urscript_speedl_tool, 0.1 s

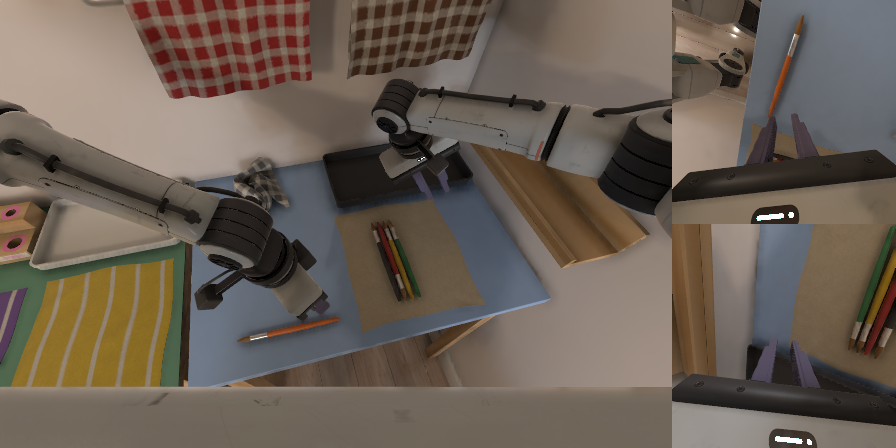R 218 492 425, 49 86 12, -84 51 -20, 25. L -37 513 186, 26 96 7, -63 11 77, 28. Base. Head 0 56. Camera 573, 0 83 56, 100 0 0

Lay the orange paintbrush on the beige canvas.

speedl(in_tool([0.000, 0.000, 0.000, 0.00, 0.00, 0.00]), a=5) # right
rq_move(205) # right
speedl(in_tool([0.100, -0.003, -0.024, -0.02, 0.15, 0.68]), a=5) # left
rq_move(199) # left
set_base([0.000, 0.000, 0.00])
set_head([0.00, 0.00])
